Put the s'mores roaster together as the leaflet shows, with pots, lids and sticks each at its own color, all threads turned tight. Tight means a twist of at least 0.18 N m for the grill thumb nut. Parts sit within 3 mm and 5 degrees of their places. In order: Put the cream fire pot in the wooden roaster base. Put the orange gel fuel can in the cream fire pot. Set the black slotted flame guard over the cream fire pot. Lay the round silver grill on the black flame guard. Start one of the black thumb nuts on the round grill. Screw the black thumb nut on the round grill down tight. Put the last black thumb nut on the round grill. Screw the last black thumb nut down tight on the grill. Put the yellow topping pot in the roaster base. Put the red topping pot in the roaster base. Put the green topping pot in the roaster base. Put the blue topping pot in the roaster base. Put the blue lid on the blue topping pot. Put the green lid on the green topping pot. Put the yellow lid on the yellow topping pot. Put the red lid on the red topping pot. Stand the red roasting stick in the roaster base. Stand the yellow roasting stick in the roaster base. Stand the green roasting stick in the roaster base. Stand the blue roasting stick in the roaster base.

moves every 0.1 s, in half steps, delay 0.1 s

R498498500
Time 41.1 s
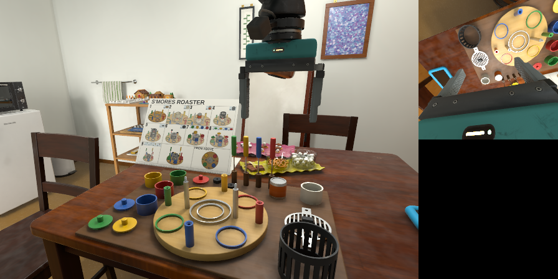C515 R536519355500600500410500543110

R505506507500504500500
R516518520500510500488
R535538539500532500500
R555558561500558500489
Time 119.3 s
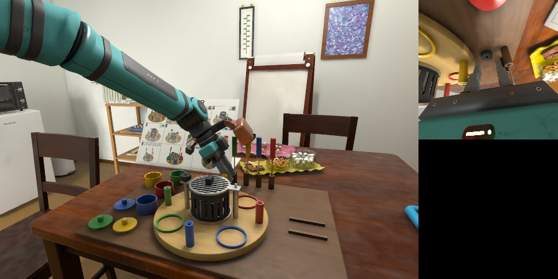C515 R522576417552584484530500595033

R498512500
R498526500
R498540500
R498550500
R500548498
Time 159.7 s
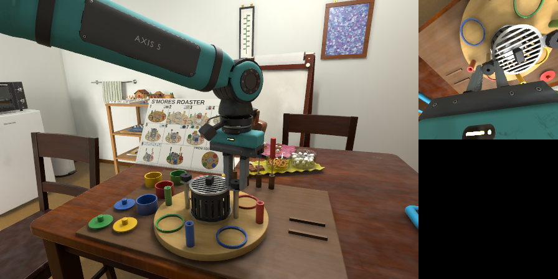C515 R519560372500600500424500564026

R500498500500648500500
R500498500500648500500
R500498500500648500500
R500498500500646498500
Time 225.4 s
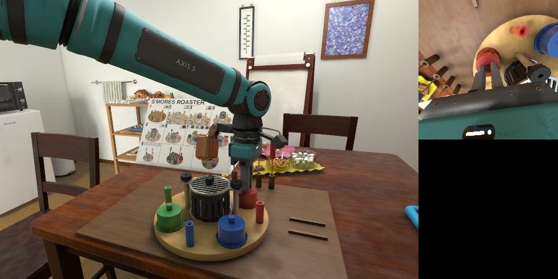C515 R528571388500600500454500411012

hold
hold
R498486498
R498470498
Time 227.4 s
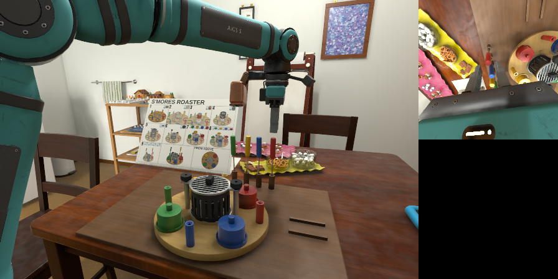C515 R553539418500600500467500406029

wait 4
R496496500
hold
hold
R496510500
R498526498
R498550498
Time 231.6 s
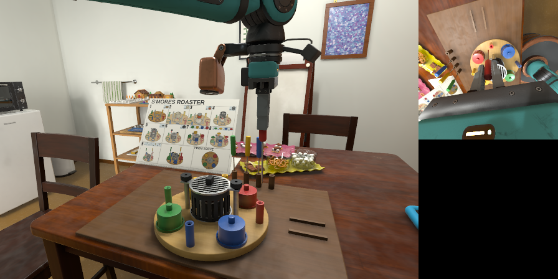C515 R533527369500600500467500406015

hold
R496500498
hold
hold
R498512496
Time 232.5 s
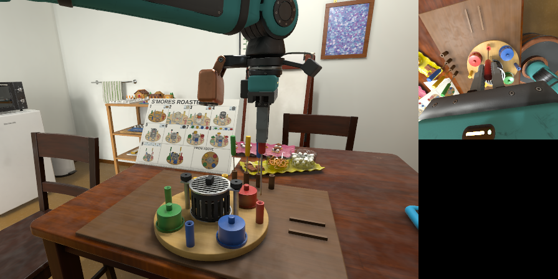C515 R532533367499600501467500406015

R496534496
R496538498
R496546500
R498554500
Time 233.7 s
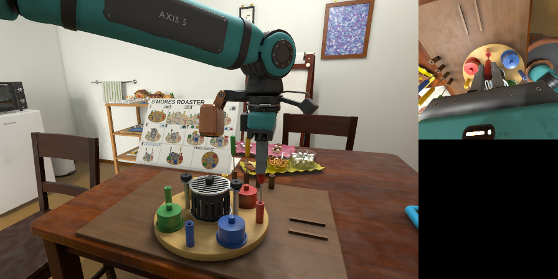C515 R532549367499600500467500406015

hold
hold
hold
R496486498
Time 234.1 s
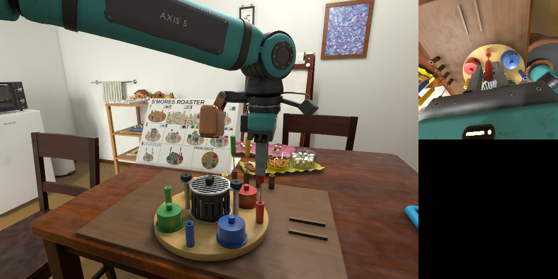C515 R533549367499600500467500406026

R496466500
R498442502
R498422504
R500420524500500500504
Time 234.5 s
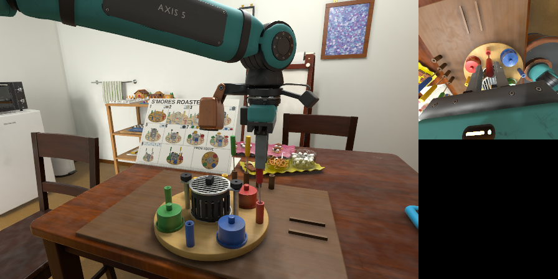C515 R532544367499600501467500406026

R501430556
R501450593
R503472621
R503486637
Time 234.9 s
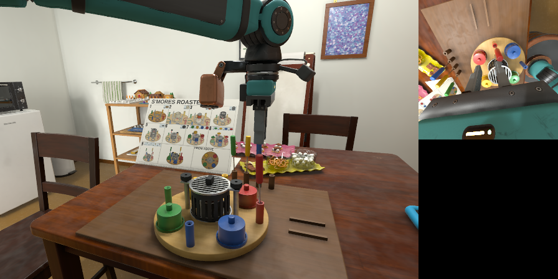C515 R533533379499600500467500406030

R503494643
R503498645
R503500645
R503506643500500498500
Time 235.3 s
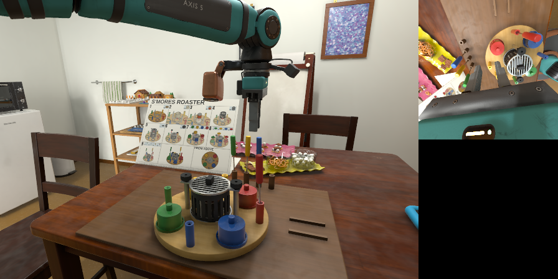C515 R534533399499600500467500406030

R503514639
R501524619
R500534586
R499532550
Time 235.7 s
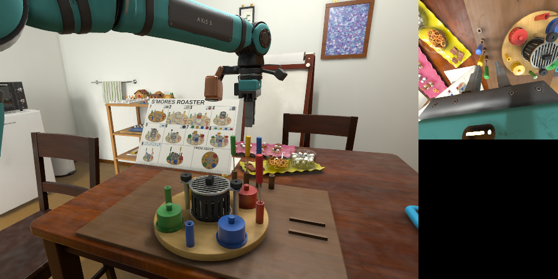C515 R535537422500600499467499406030

hold
R497508506
hold
hold
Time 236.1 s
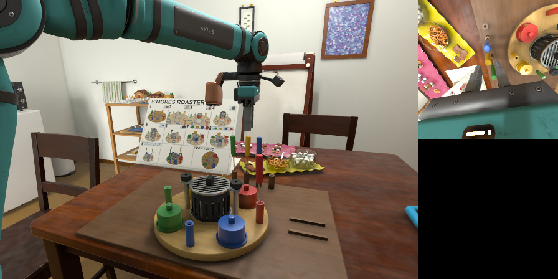C515 R535539425500600500467500406030

R498498500
R498498500
R498510500
R498526498
R496548498
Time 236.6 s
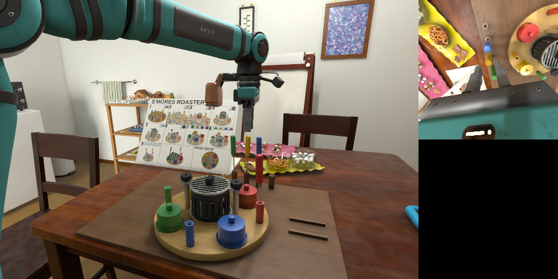C515 R535540425500600500467500406030

R496564498
R496566500
R498556500
R498536500
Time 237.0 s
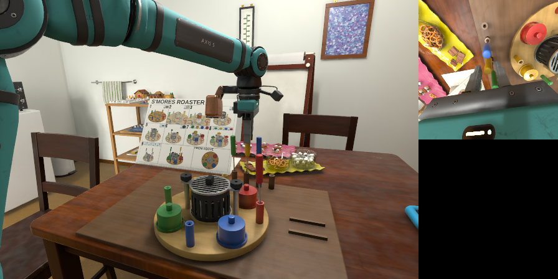C515 R535550425500600500467500406030

hold
hold
hold
R498498498500500500480
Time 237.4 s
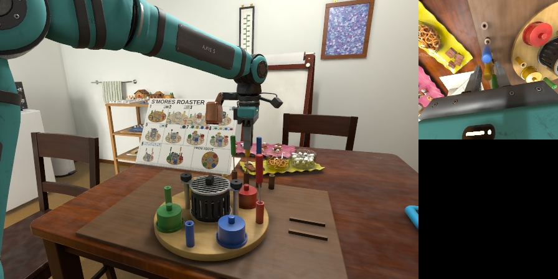C515 R535554425500600500467500406030

hold
hold
hold
R498494502
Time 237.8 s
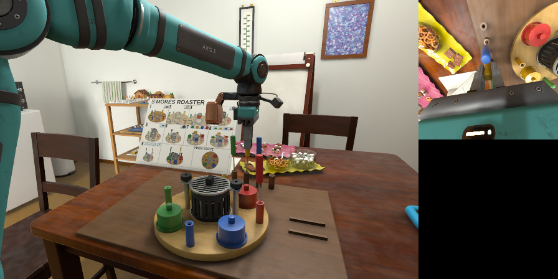C515 R535554425499600499467499406015

R498476502502500498494
R498452502
R498420502
R496398500
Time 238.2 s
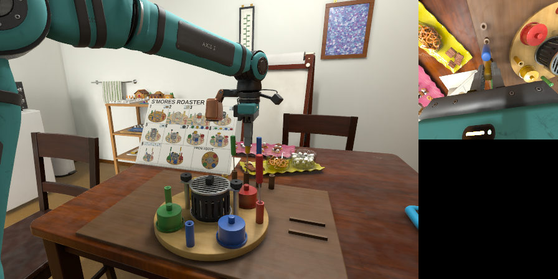C515 R535550425500600498467498406015

R491388493
R478390482
R454404456
R430422433
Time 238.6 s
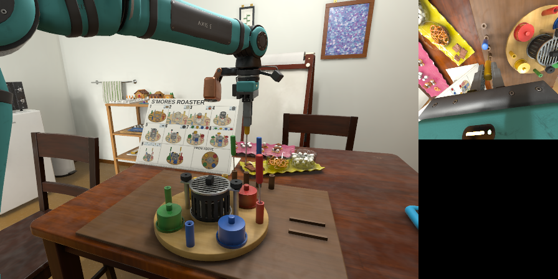C515 R533534423500600500467500406015

R413446418
R410468413
R428498431
R450518455
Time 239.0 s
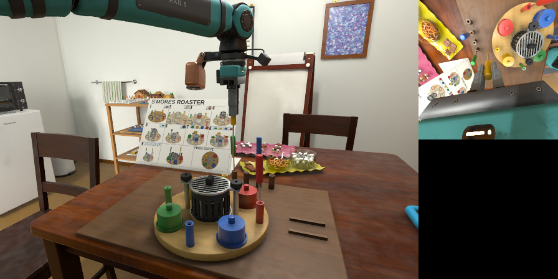C515 R519526410501600500467500406015

R474522477
hold
hold
hold
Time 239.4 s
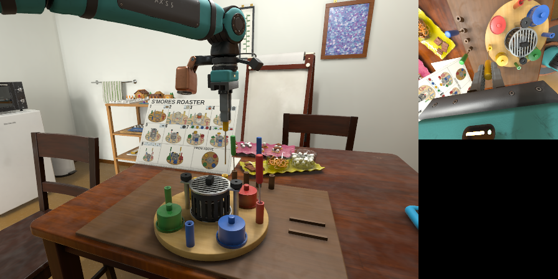C515 R516529407500600500467500406015

hold
R496512496
R493526493500500498500
R491538491
R491540491500500496500
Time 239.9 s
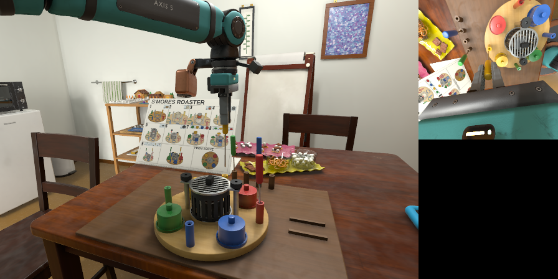C515 R516532406501600500467500406015

R495536493
R496534496
R498538498
R498548498
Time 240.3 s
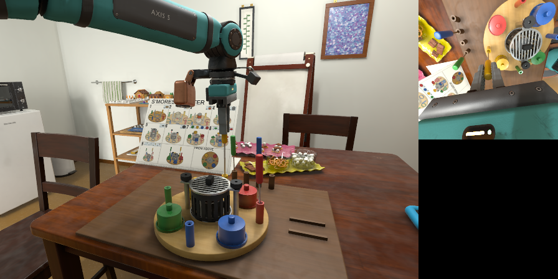C515 R515538406502600500467500406015

R498552498
R496552498
R496540500
R498530500
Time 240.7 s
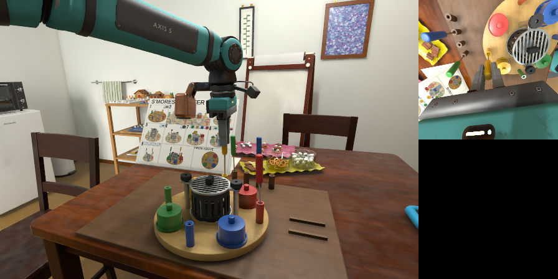C515 R515546406502600500467500406015

R498516500
hold
hold
R498488500
R498474500
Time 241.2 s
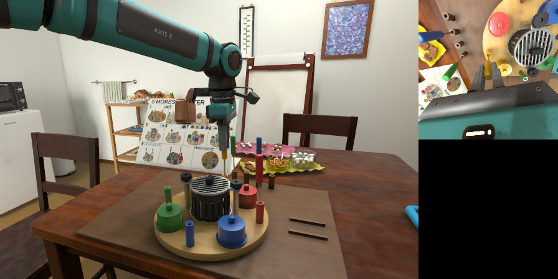C515 R515549406502600500467501406015

R498458498
R498446498
R498440498500500500500
R498440500
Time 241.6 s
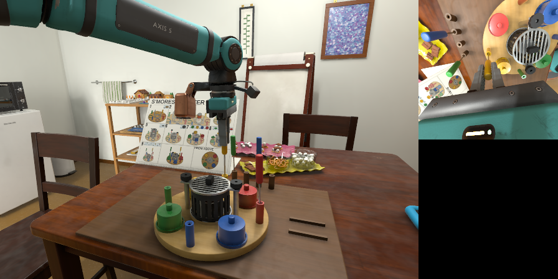C515 R515543406502600500467500406015

R496446498
R496458498
R496472498
hold
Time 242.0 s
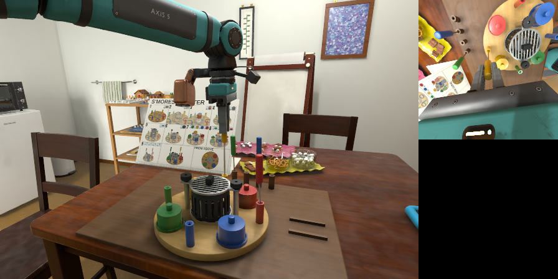C515 R515535405502600500467500406015

hold
hold
hold
R498506500
R498514500498500500500
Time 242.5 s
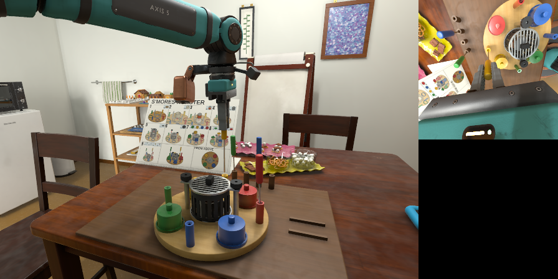C515 R515534405502600500467500406015

R498522500
R498526500
R498536498
R498546498
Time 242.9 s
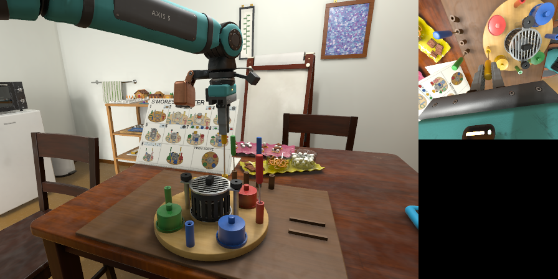C515 R515539406502600499467499406015

R498552498
R498550500
R498540500
R498528500
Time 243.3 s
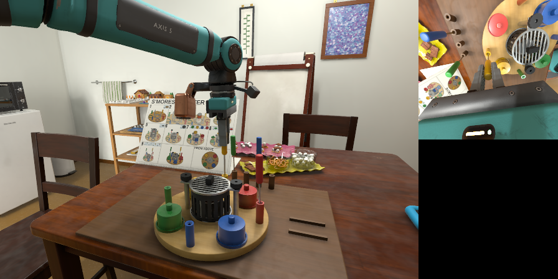C515 R515547406502600499467499406015

R498516498
hold
hold
R498502500
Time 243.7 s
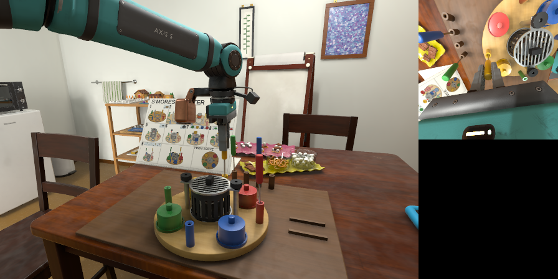C515 R515549405502600499467500406015

hold
hold
R498488500
R498474498
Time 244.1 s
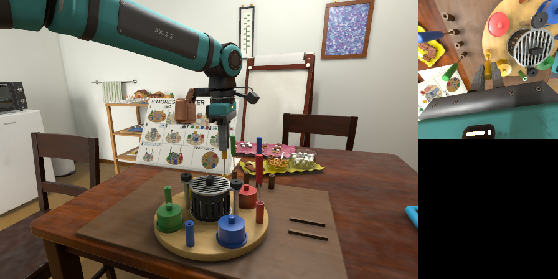C515 R515549406502600499467499406015

R498456498
R498444498
R498440500
R498440500
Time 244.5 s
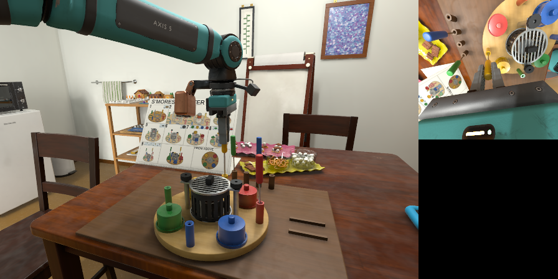C515 R515541406502600499467499406015

R498448500
R498458498
hold
R498486498
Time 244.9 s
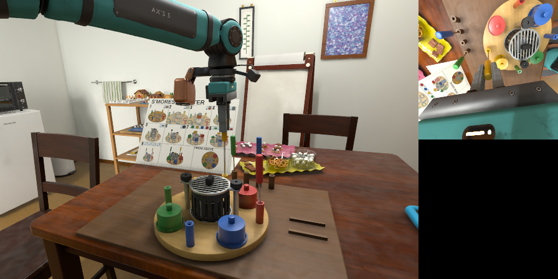C515 R515535406502600499467499406015

hold
hold
hold
R498504500
R498514500500500498500
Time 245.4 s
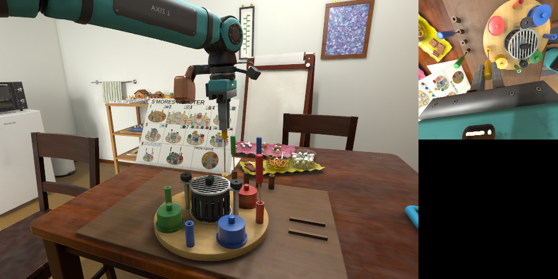C515 R515534406502600499467499406015

R498522500
R496526500
R496536500
R498548500
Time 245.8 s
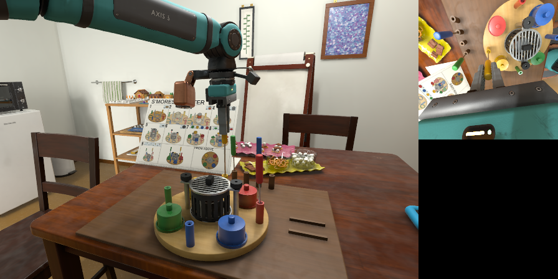C515 R515538406502600499467500406015

R498552498
R498550498
R498538498
R498528500
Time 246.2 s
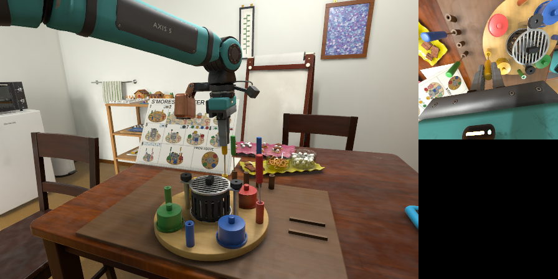C515 R515546406502600499467500406015

R498516500
hold
hold
R498502500500500500511
hold
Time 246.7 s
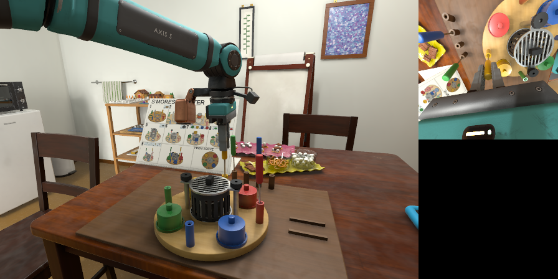C515 R515549406503600499467500406015

hold
hold
R498492498
R498476498
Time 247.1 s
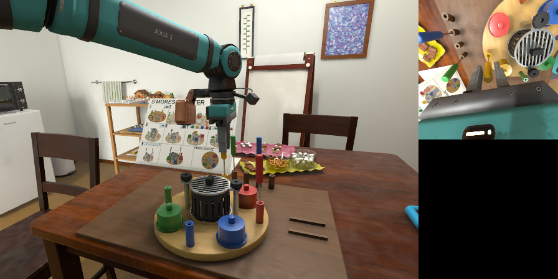C515 R515549406502600499467499406026

R498452500
R500428504502498500500
R503412512502496500504
R514422541502492502500
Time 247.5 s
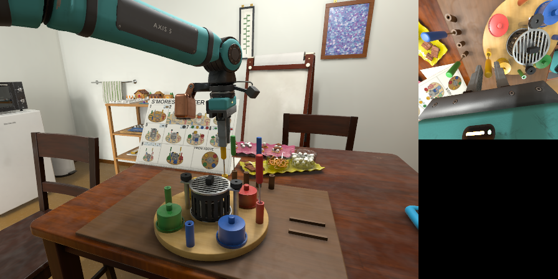C515 R515544406502600499467500406026

R525442573500486502500
R537478602500482504500
R540506612500480502500
R534528592502484502500
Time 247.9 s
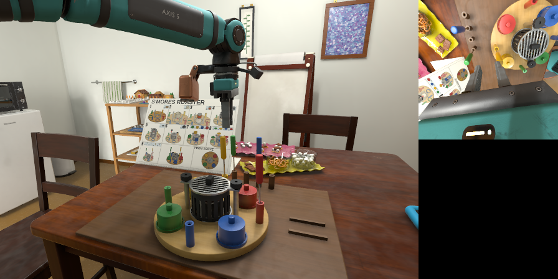C515 R519534415501600499473500404030

R521536560
R509528529502494500500
hold
hold
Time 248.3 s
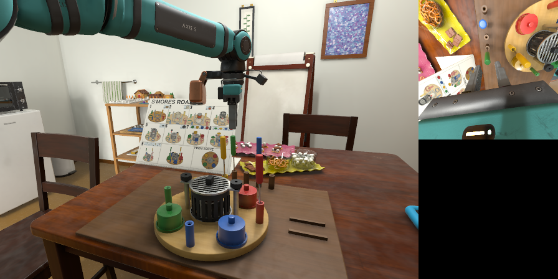C515 R524539427500600500480500402030

R498500500
hold
hold
R498510498
R496526498
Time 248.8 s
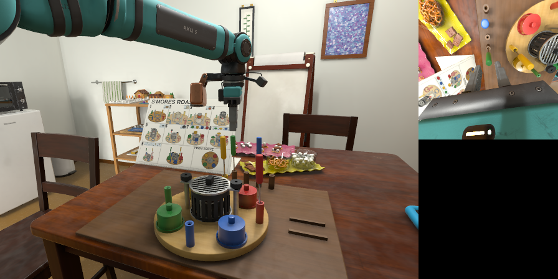C515 R524540428500600500481500402030

R496550498
R496566498
R498566498
R498554500
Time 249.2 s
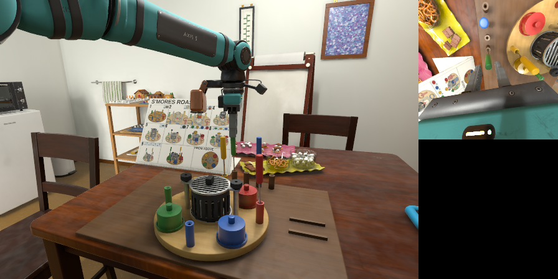C515 R524548428500600500481500402030

R498534500
hold
R498506498
hold
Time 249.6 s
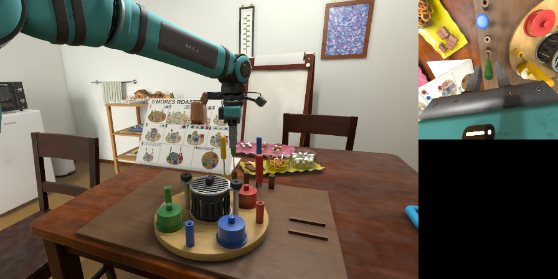C515 R524554428500600500481500402030

R498498498500500500480
hold
hold
hold
